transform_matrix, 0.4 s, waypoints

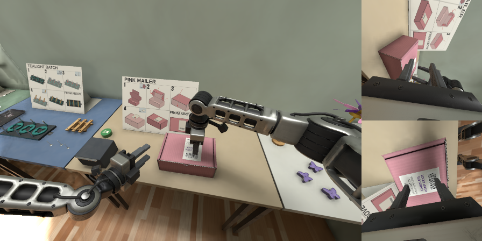R 471 -29 123, 3 0 -100, -100 8 -3, 64. L 391 154 157, 88 -40 -26, 24 -10 97, 40. Base. Head 5 41. Camera 124 7 557, 75 6 -66, 8 -100 0
right matrix: -0.082 -0.996 0.033 0.471 -0.997 0.082 -0.004 -0.029 0.001 -0.033 -0.999 0.123; gripper: 0.064
left matrix: 0.416 0.240 0.877 0.391 0.910 -0.105 -0.402 0.154 -0.004 0.965 -0.262 0.157; gripper: 0.040
base: 0.000 0.000 0.000
head: 0.081 0.722

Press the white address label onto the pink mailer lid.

right matrix: -0.081 -0.996 0.022 0.440 -0.997 0.081 0.003 -0.109 -0.004 -0.022 -1.000 0.173
left matrix: 0.415 0.240 0.877 0.391 0.910 -0.105 -0.402 0.154 -0.004 0.965 -0.262 0.157
